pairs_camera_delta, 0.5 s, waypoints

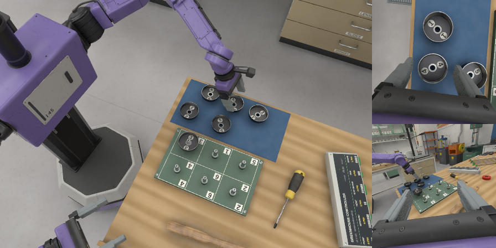R -185 239 733, 85 -44 29, 53 75 -40, 94. L 182 -94 1086, 38 59 72, -49 78 -38, 84. Camera 996, -1 -44 -90

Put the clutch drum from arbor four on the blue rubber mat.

R: position x=+0 y=+0 z=+0 | L: position x=-27 y=-51 z=-69 rotation rx=+0.1 ry=+0.0 rz=+0.0 grip=+10
